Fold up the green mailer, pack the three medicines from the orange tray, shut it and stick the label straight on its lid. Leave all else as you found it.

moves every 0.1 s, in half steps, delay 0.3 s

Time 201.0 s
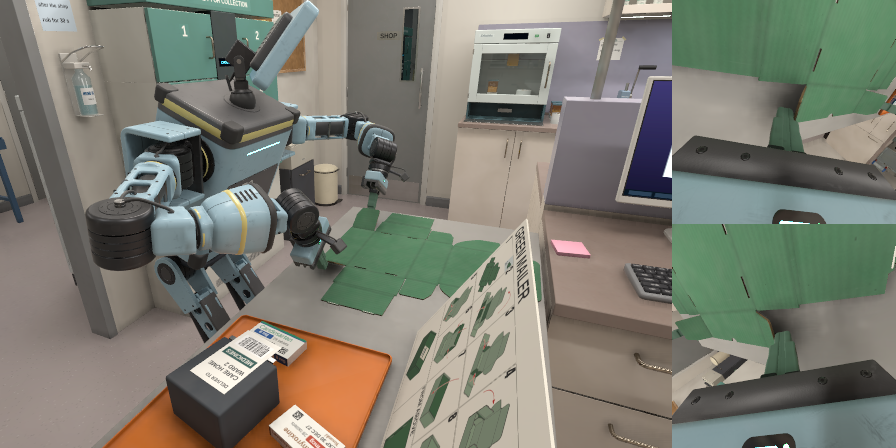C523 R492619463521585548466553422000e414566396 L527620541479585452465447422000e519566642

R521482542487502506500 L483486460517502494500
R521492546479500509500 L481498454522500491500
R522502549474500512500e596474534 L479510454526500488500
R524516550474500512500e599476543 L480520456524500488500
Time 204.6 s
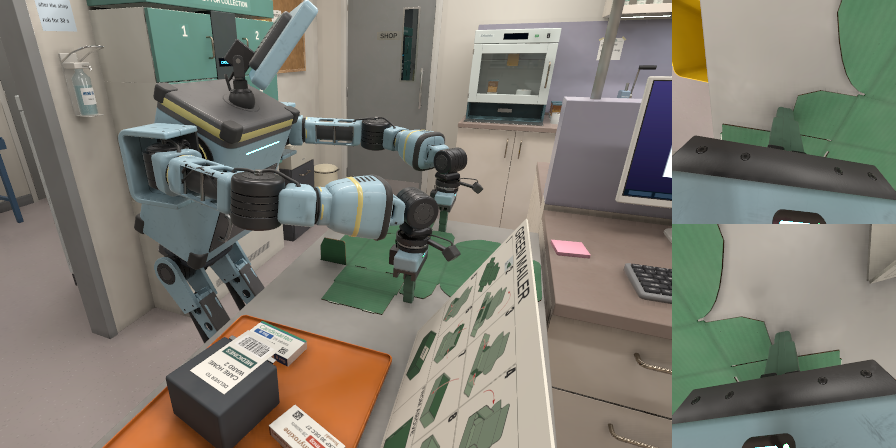C523 R540626438500600500458500409000e465562423 L582626527500600501459501409000e534563586

R505496510 L496496488
R505488510 L496488488
R506480513 L494480487
R505474515 L492476486e501482496
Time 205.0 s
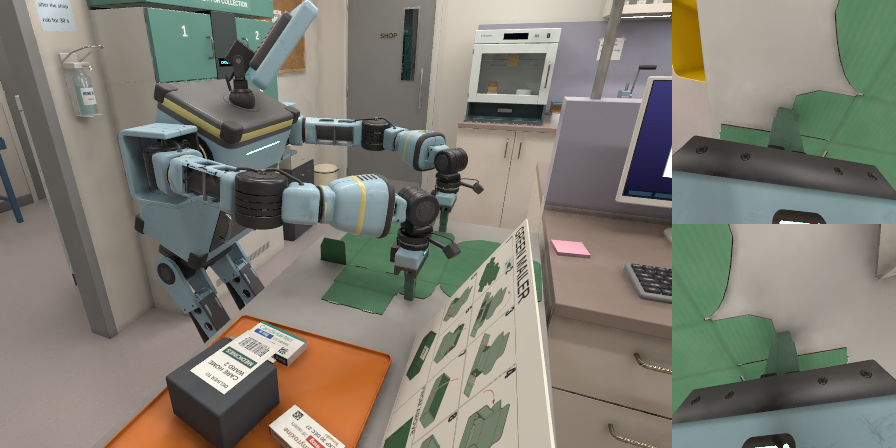C523 R540626439499600499458499409000e465562424 L582626526500600501458501409000e534563586

R506472517 L491474484
R506476517 L491476484
R503494510 L495494492
R498516499 L498516499
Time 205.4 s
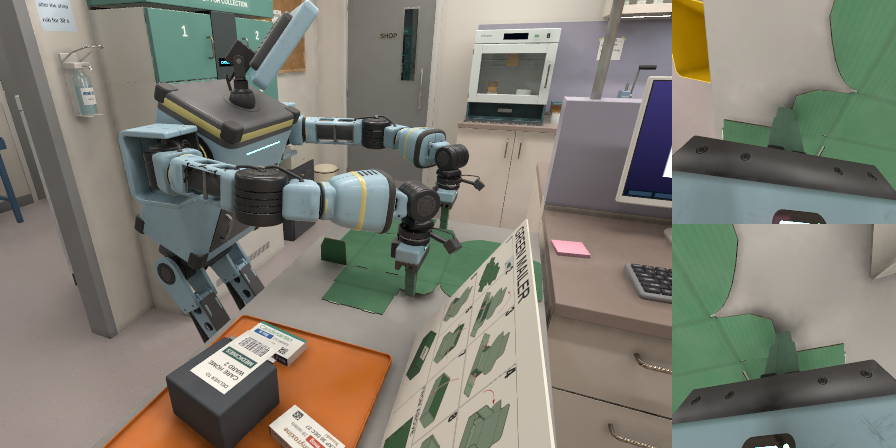C523 R540623439499600499458499409000e465560424 L582623526500600501459501409000e534561586

R496530492 L502530507
R498530493 L502530505
R500522500 L498522499
R504510508503500497500 L496510492497500501500
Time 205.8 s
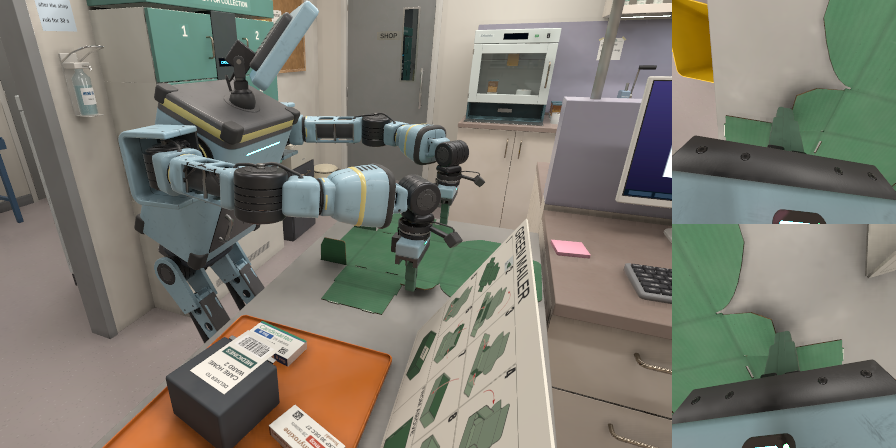C523 R540622439499600499458499409000e465560423 L582621526500600501458501409000e534560586

R506502513519500490500e484504486 L494502487479500509500
R506496517539500482500 L491496484461500518500
R508490520547498477500 L490490481452500520500
R508488520549498478500 L489488479451502522500
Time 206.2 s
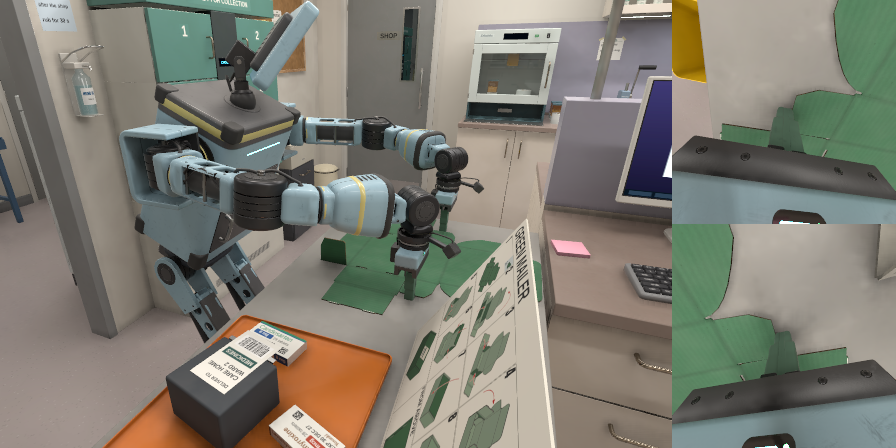C523 R540626439500600500458500409000e465562423 L582626526500600500458500409000e534563587

R511484523544498478500 L488482476454502521500
R511482528539500481500 L486480474461502518500
R514480531529500485500 L486480469472502513500
R513480533518500492500 L484482468482502508500
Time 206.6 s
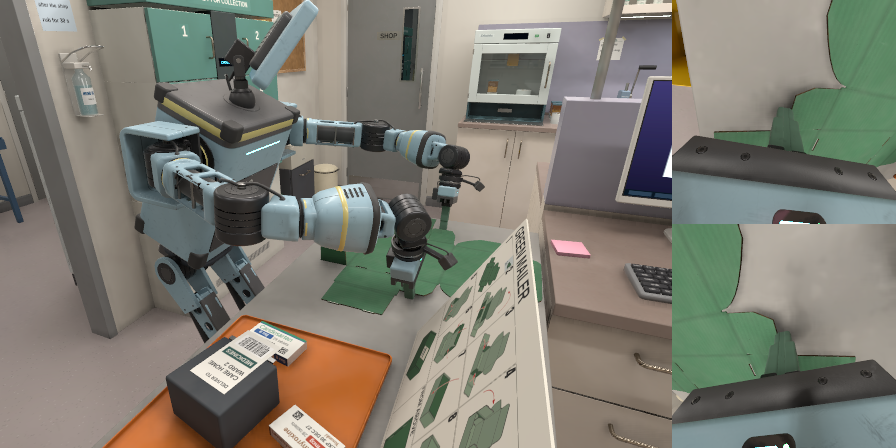C523 R541625440513595529460532414000e457567415 L582625526487595471461469414000e534568596

R511490528 L486492474
R504496506503500499500
hold
hold
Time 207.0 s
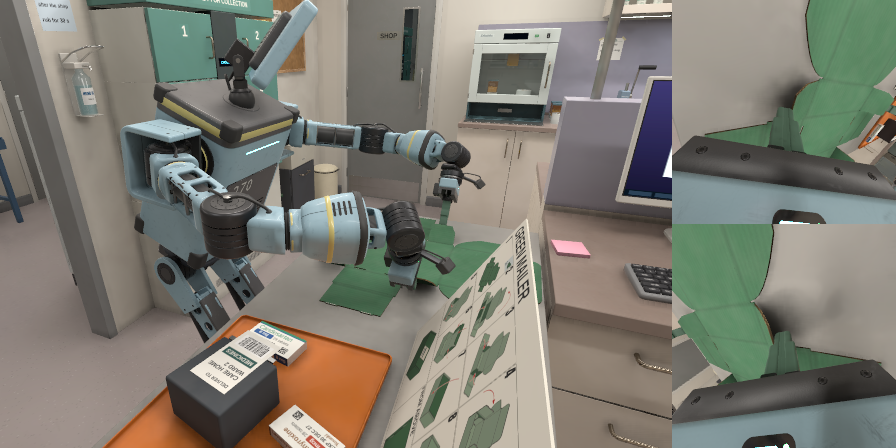C523 R542620444522586547464552422000e453570413 L580620522479586453464448422000e534571599

L501500498
hold
L504508506510500495500
L508518514523500489500
L508524514533500485500e504476478
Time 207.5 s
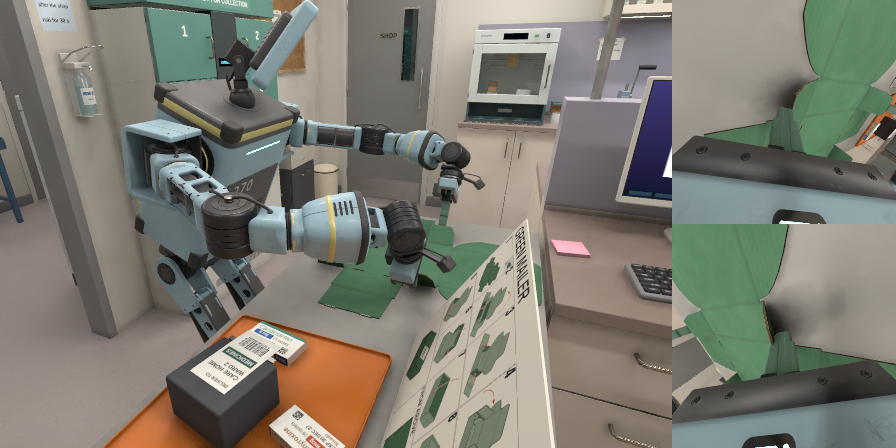C523 R543619444522585548464553423000e453570413 L579620521478585452464448423000e534571599

L507526511536500484500e504476472
R500498500 L502518505523500489500e501486479
L501506503
hold
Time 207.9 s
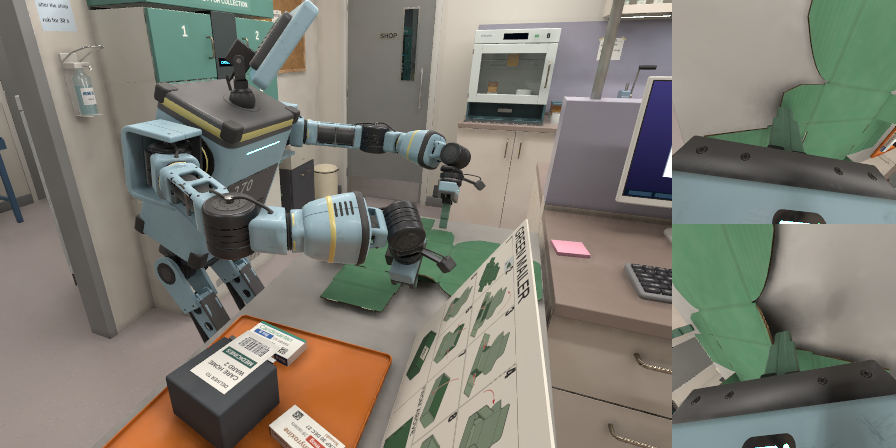C523 R543620445522585548464553423000e453570413 L580623523484592465461462416000e534568596

hold
hold
hold
L496502500523500489500
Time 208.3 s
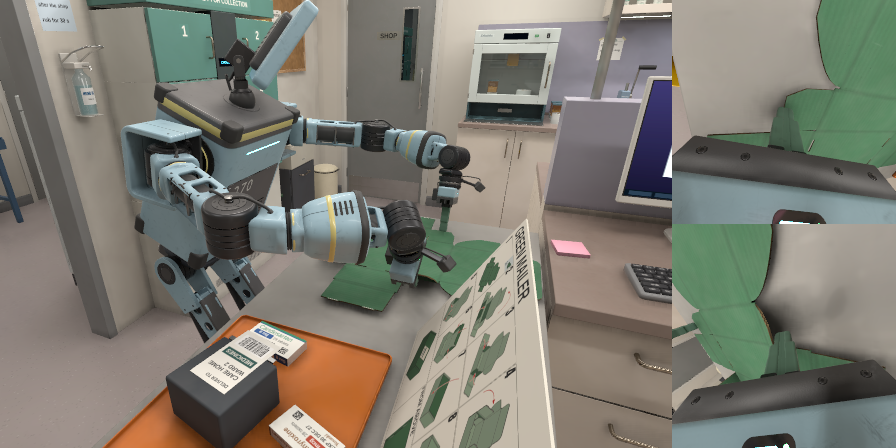C523 R543620445522585548464553423000e453570413 L581625524488596475460472413000e534566593

L494504500544500480500
L493504495539500482500
R500498500 L497508497523498489500
R506488513497500501500
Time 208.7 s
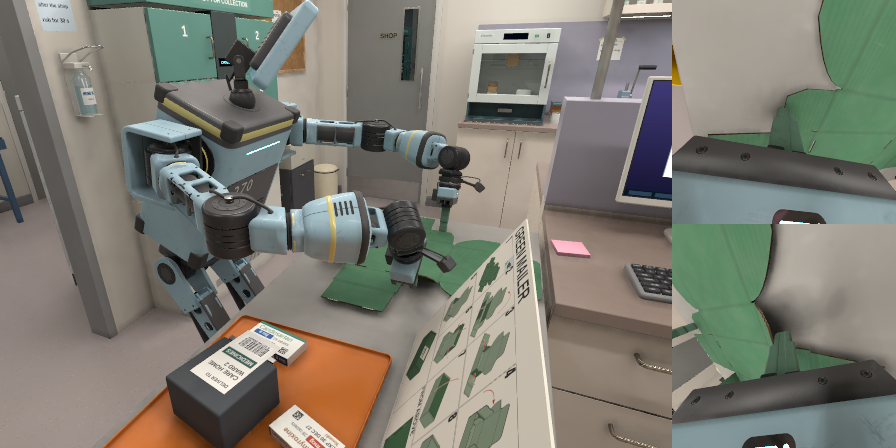C523 R543620445522585548464553423000e453570413 L581625524491598481459479411000e534565592

R513476528495500502500 L500506500
R518476537490500505500
R519482539485500507500
R522494544479500509500
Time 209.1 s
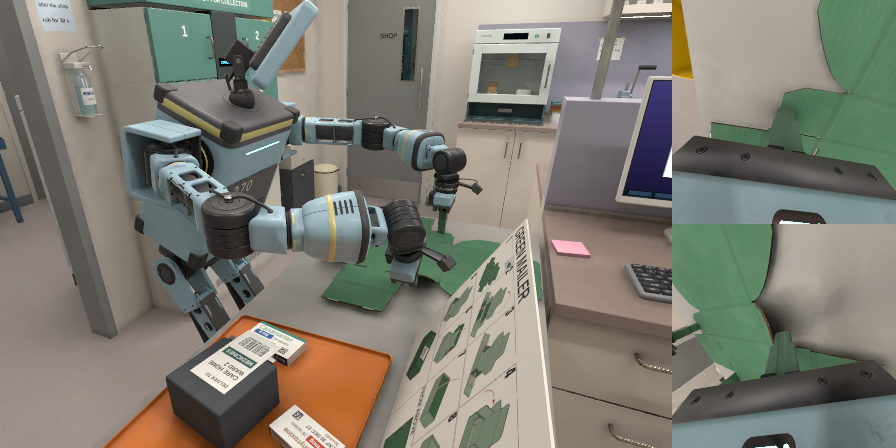C523 R543618445522585547464552423000e454570413 L580626523500600500459500409000e534563585

R523508547474500512500
R522520549474500512500
R522526544477500511500
R518532537482500508500
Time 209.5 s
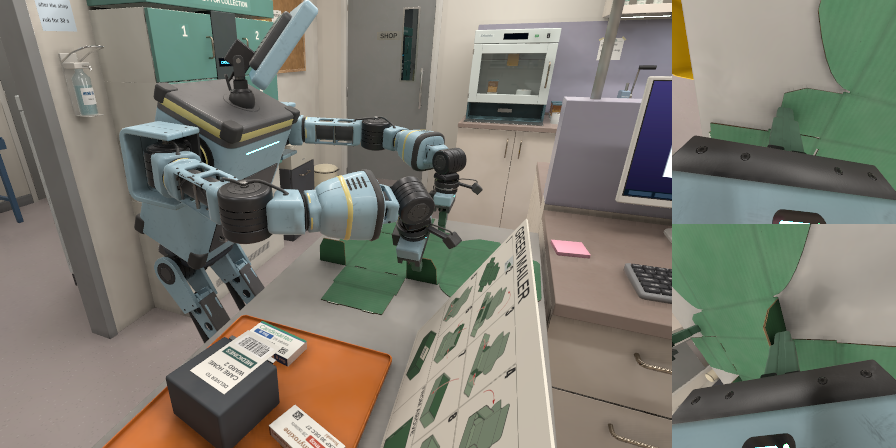C523 R547615454518591538462542418000e461565419 L580626523500600500459500409000e534563585

R514534526487500506500
R509532516
R504526508497500501500 L500504500
R502518501 L500498500
